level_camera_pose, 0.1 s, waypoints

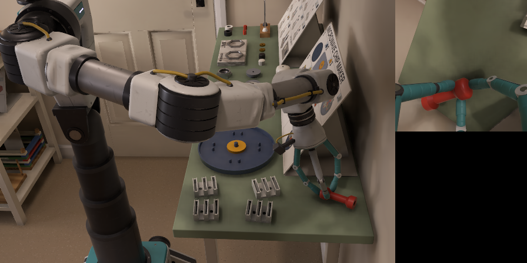R 245 791 839, 27 94 -19, 11 17 98, 22, tips 0 -16 197, 16 10 198, -15 9 198. Base. Camera 1680, -5 57 82, 100 9 0
R561698460527594481511517598022t500500500i500500500m500500500 B500500500

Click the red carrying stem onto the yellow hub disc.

R560690461519598489512509599007t500521492i469481485m531483486
